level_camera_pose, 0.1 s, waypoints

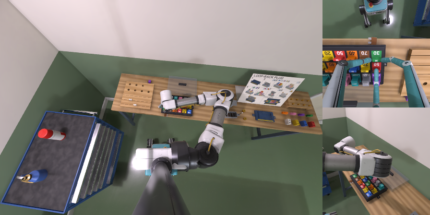R 36 1030 410, 1 99 14, -80 -7 60, 34, tips 0 -24 200, 20 12 200, -20 12 199. Base. Camera 1109, 0 93 36, 100 0 0
R509758353501599514420493560034t500500500i500500500m500500500 B500500500

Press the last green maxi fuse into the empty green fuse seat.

R509757353501599514420493560034
